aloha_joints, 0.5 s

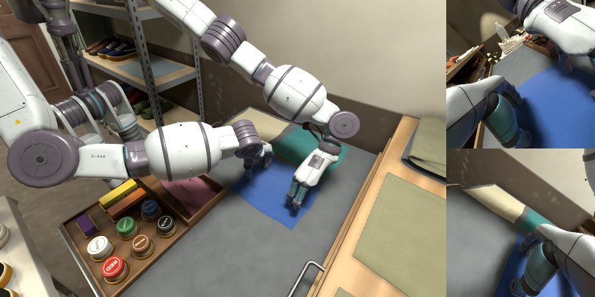R joints 46 14 -61 77 59 -55 -35, 617 137 25, 0 0 -100, 21 98 0, 68, tips 21 14 153, 30 102 155, 6 102 154. L joints 67 5 -43 15 80 -77 -108, 791 101 25, 1 -2 -100, 20 98 -2, 67, tips 21 -14 153, 30 -102 155, 6 -102 154. Torso joints 562. Base. Camera 804 -412 606, -39 66 -64, 87 50 -2
[1.161, 0.087, -0.748, 0.259, 1.394, -1.340, -1.890, 0.57, 0.021, -0.014, 0.153, 0.030, -0.102, 0.155, 0.006, -0.102, 0.154, 0.806, 0.253, -1.056, 1.336, 1.036, -0.963, -0.611, 0.57, 0.021, 0.014, 0.153, 0.030, 0.102, 0.155, 0.006, 0.102, 0.154, 0.562, 0.000, 0.000, 0.000]

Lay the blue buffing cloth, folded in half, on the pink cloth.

[1.179, 0.058, -0.743, 0.177, 1.394, -1.325, -1.938, 0.57, 0.022, -0.014, 0.153, 0.030, -0.101, 0.155, 0.006, -0.102, 0.154, 0.802, 0.238, -1.058, 1.300, 1.040, -0.946, -0.634, 0.57, 0.021, 0.013, 0.153, 0.030, 0.102, 0.155, 0.006, 0.102, 0.154, 0.562, 0.000, 0.000, 0.000]
